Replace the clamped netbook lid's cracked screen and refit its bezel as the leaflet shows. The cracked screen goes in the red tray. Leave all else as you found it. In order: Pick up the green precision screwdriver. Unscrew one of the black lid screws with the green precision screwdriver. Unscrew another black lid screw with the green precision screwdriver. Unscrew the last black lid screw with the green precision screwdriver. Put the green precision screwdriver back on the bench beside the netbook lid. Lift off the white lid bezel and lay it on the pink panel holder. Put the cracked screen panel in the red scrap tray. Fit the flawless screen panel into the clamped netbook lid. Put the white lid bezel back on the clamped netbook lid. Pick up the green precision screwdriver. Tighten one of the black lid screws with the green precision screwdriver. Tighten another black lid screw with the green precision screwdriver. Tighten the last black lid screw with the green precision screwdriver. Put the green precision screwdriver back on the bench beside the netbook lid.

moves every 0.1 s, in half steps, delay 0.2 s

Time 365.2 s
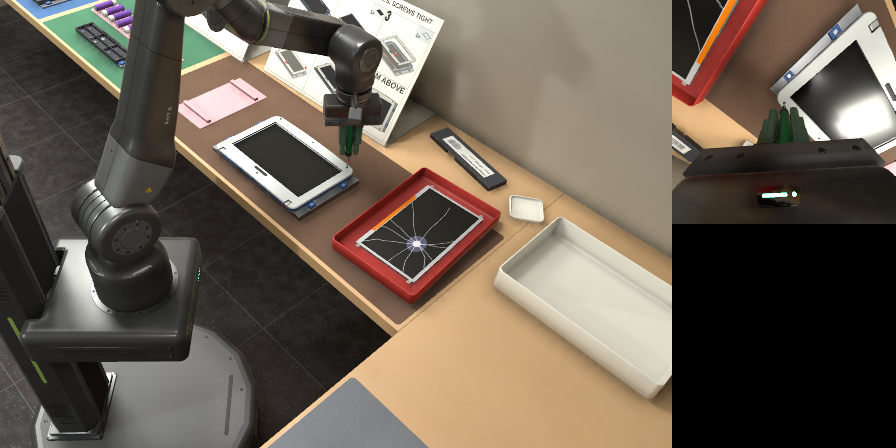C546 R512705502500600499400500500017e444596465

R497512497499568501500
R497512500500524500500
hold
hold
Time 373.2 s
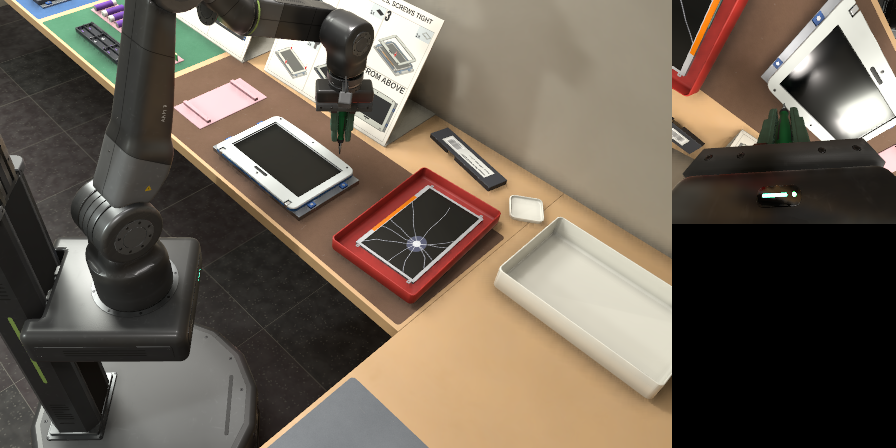C546 R507700507500600499404500471017e439595465

R475498523500388500500
R475498523501390501500
R477498522501390501500
R477498522501388499500
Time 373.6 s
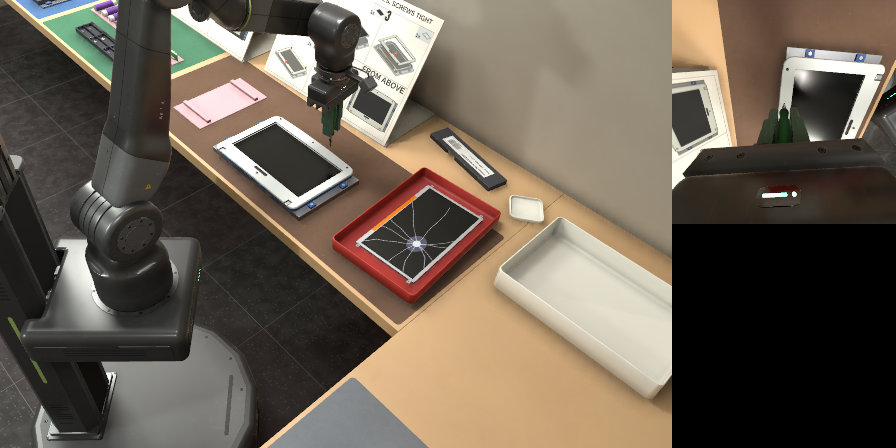C546 R502700513501600499460500408017e437594466

R475498523501388499500
R474498525500388500500
R475498523500388500500
R475498523500390500500
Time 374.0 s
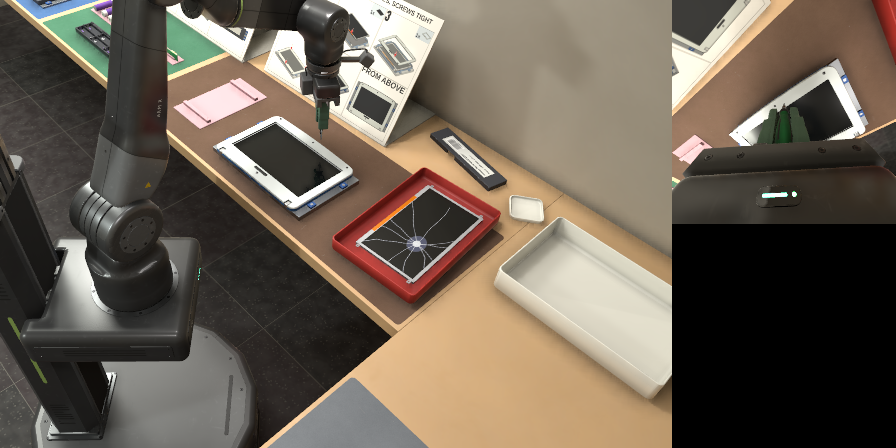C546 R496700519501600501544500410017e435594467

R475498523500390500500
R474498522500388500500
R474498522500388500500
R474498522501388499500
